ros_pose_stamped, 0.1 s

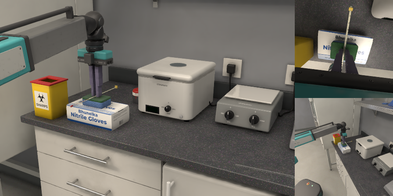R 641 -489 113, 0 0 -100, -71 -71 0, 10. Camera -605 -343 510, 91 -25 -32, -27 -96 0
pose: {position: {x: 0.6411, y: -0.4889, z: 0.1129}, orientation: {x: -0.924, y: 0.383, z: 0.001, w: 0.000}}
gripper: {position: 0.0102}

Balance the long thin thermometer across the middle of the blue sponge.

pose: {position: {x: 0.6409, y: -0.4889, z: 0.1131}, orientation: {x: -0.924, y: 0.383, z: 0.001, w: 0.000}}
gripper: {position: 0.0322}
